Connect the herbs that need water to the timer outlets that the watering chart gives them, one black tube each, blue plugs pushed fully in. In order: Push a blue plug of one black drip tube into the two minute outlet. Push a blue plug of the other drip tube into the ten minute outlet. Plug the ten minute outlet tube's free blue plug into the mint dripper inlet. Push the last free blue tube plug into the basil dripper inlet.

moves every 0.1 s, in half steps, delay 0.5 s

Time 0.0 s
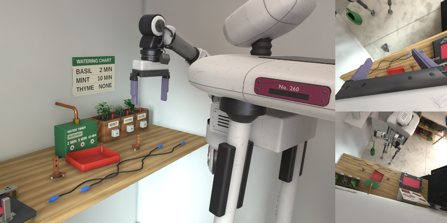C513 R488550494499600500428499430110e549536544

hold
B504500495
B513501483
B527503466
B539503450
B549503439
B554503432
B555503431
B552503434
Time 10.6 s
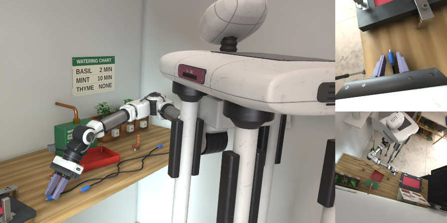C513 R408634489464579450419500559030e490571584

hold
R501482504
R502462514
R503442536
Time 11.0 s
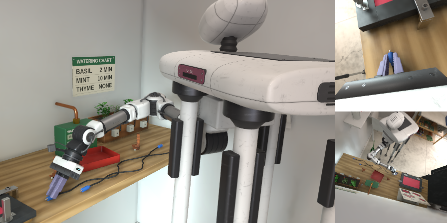C513 R408634489464579450419500559014e490571584

R507436560
R508442587500502500500
R510458603500506500500
R506478596500520500500
R504490580500532500500
R503498565502540499500
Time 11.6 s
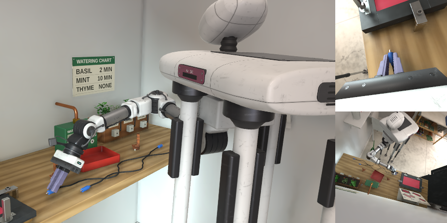C513 R408628492463579450420500559014e493568585

R502498564501542498500
R502500564501542498500
R502500564501542498500
R504500563502542499500e532466498
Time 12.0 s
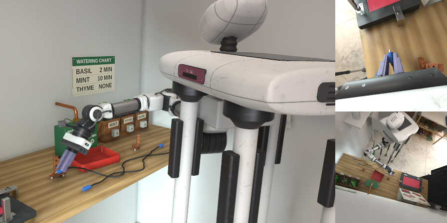C513 R410618511460578452423500564014e507567592

R504500563502542499500e531494506
R504500563502542499500e524502506
R503500565501542498500e519496503
R504500563501540498500e516510506
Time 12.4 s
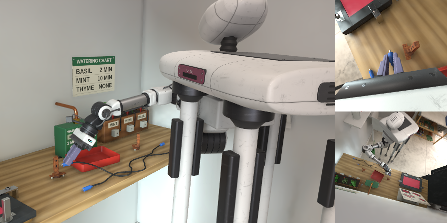C513 R411618524449579466444500583014e516558593

R505502565499542498500e517516508
R505502565500542500500e514506505
R505502565502542499500
R502502564501542498500
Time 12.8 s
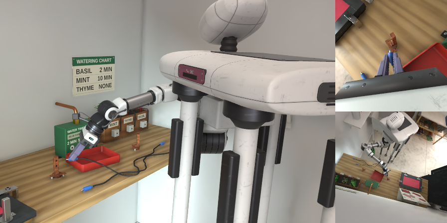C513 R411618537442580483471500596014e522555594

R500504564501542498500
R498504563499540498500
R498506563500540500500
R493510562499542498500
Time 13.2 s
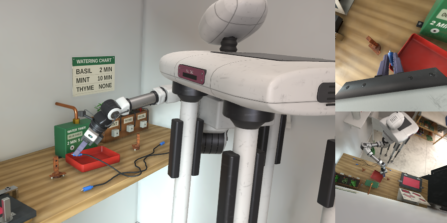C513 R412618550440580500500500600014e525557595

R487512559501540498500
R476514550501532498500
R471516541500522500500
R479512524
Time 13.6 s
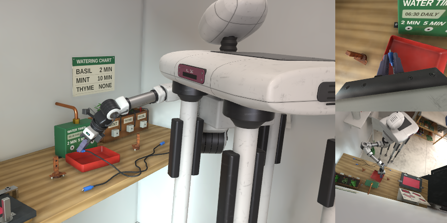C513 R413619563444581517529500596014e525555594

hold
hold
hold
R496502501
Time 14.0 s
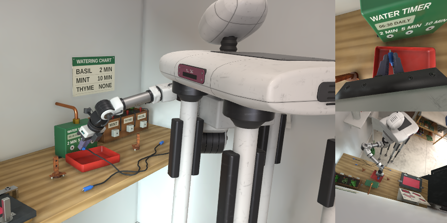C513 R410621575451581531553500585014e520555593

R493504504502500501500
R484508508503500503500
R476512510503500505500
R474510511
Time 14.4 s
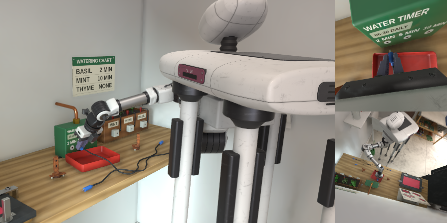C513 R407622578452581533557500582014e517557593

R480506509501500504500
R484502510
R486500510
R488500509
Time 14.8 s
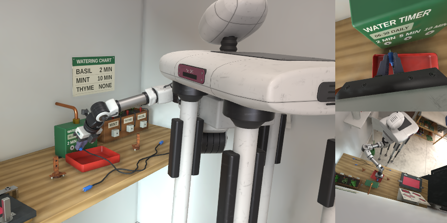C513 R406623579451580534557500582014e516558593

R486500510
R484500510
R484500510
R486500510
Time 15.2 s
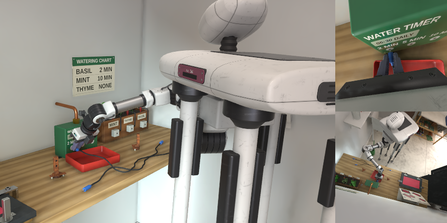C513 R401625581449579535557500582014e514560593

hold
R497500503
R504500499
hold
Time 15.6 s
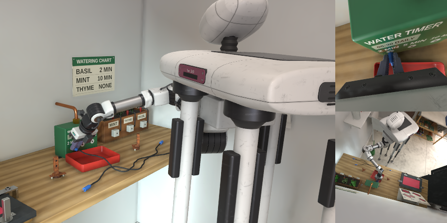C513 R400625582450580534557500582014e513560593

R503500497
hold
hold
R503500497500500500518
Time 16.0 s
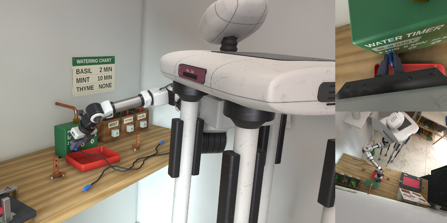C513 R400625582450579534557500582014e512560593

Re501490498
hold
R503500497499500498500
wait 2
R500500500
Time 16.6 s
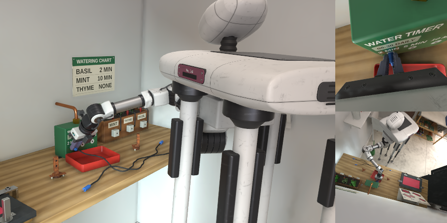C513 R400625582449579535557500582014e513561593

hold
hold
R511488493500500500524
R523476484500498500500
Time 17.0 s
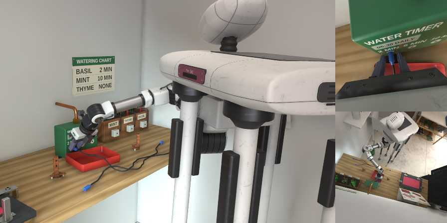C513 R400625582449579535557500582032e513559593

R535464468500490500500
R538464457500480500500
R535470452500468500500
R529478451500462500500
R526484450500460500500
R524486448500460500500
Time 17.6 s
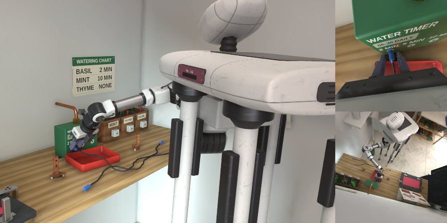C513 R402622580449579534556500583032e515558593

R521490447500460500500
R521494445499458498500
R520496443498458499500
R520498443498460501500
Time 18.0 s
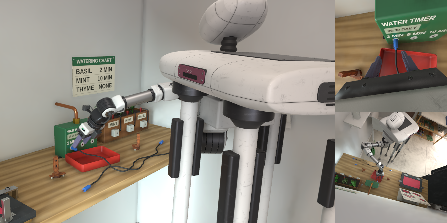C513 R409616571443579524539500592056e524554594

R520500443498460501500
R518500444500458500500
R518502442500458500500
R520504441500460500500
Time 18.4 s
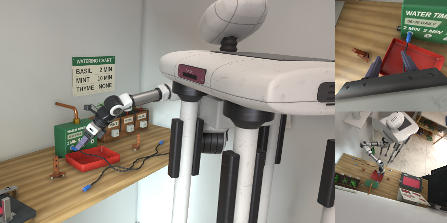C513 R414614560439579508512499599056e530554595

R520504441500460500500
R518502444498460501500
R518504444498458499500
R520504443499458498500
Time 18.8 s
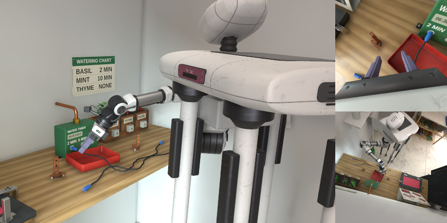C513 R418614549439579490483500599056e533558596

R520506443500458500500
R522506443500460500500
R523506444500460500500
R523506444500460500500
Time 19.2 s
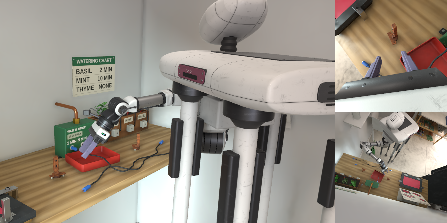C513 R421614537444579473456499590056e533563597

R521510445498460501500
R521512447498460499500
R522518449499464498500
R519522456500470500500
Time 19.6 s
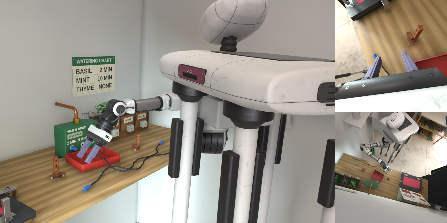C513 R426616525455579459432500573056e529569598

R513518472
R506508490500494500500
hold
hold
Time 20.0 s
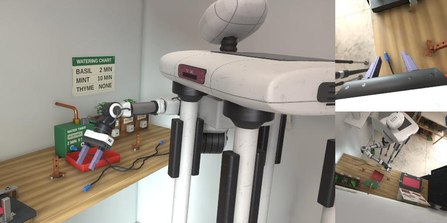C513 R430617514468579447414500552056e522576598

R498512501500500500474
R498528501
R500546500
R501554502498498501500
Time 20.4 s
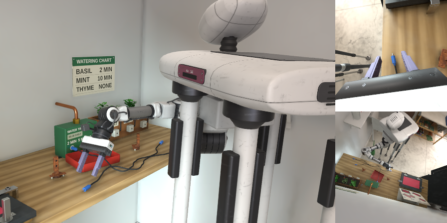C513 R433621508476579444408500539056e518579597

R501550502
R501540502
R500522500
R500508500
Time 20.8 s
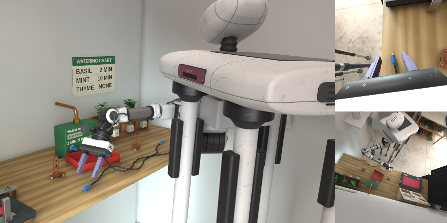C513 R433623508476579444408500539056e518580597

hold
R500500500500500500470
hold
hold
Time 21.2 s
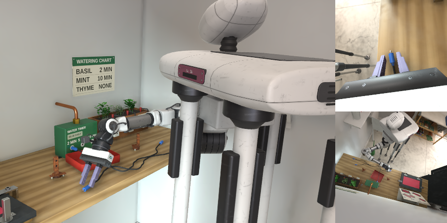C513 R433633508476578443408500538030e518586597

hold
hold
hold
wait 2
R499482504500502500500
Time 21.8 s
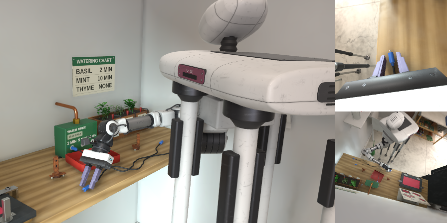C513 R433634508476578443408500538023e518586597

R498462509500506500500
R496444518502518499500
R493436529502530499500
R490438542500538500500
R488444551500540500500
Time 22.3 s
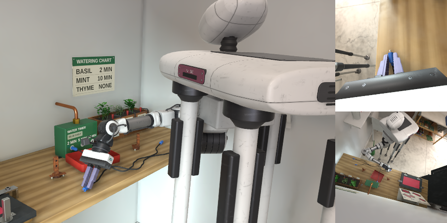C513 R433634508476579443408500538014e518586597

R487456561500542500500
R487464568500542500500
R488476573500540500500
R487482578500540500500
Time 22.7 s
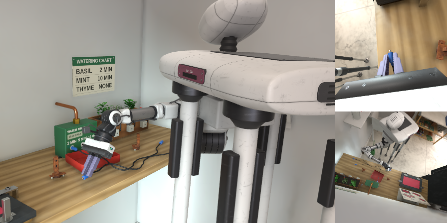C513 R432622513468579448414500551014e522579598

R488490580500542500500
R488494580500542500500
R490498579502540499500
R490498579502540499500
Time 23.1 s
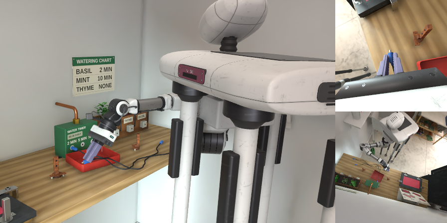C513 R429614525454579459433500574014e531569598

R490500579502540499500
R490502581500542500500
R490502581500542500500
R490502581502542499500
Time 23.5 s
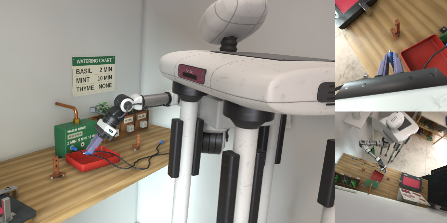C513 R427612541445579473457500590014e540563598

R492506581502540499500
R494508580502540499500
R496510580500540500500
R494512580500542500500
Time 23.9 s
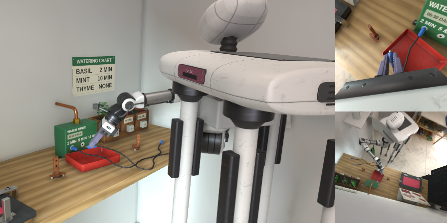C513 R425612558439579490484500599014e544558596

R495516578500542500500
R497520577502540499500
R499524577502540499500
R501528574502540499500
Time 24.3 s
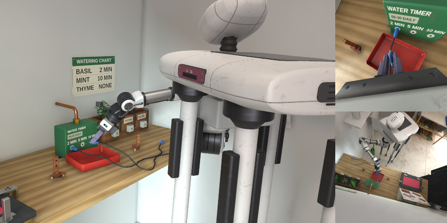C513 R424613574439579508512500599014e546555595

R503528565500530500500
R501526551500518500500
R502518531500508500500
hold
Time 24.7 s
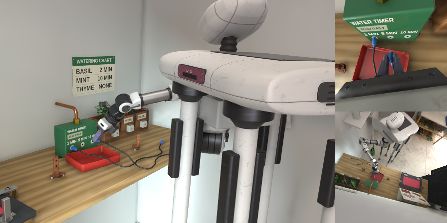C513 R423616590444579524540500592014e543554595

hold
hold
R500500500
hold
